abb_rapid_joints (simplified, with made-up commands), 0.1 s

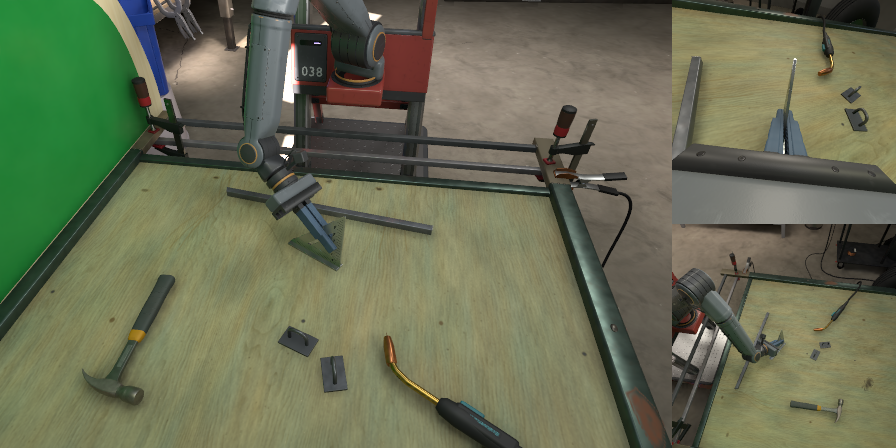R joints 22 40 121 87 53 15, 726 6 55, 45 68 -58, 87 -47 13, 4. Torso joints 217. Camera 1440 112 793, -73 -10 -68, -14 99 0
MoveAbsJ [22.0,39.5,121.0,87.3,53.1,15.3], v10, fine, tool0;
g_MoveTo 3.8;
Set_torso [216.8];

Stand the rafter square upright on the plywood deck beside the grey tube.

MoveAbsJ [22.0,39.6,120.9,87.4,53.1,15.2], v20, fine, tool0;
g_MoveTo 41.8;
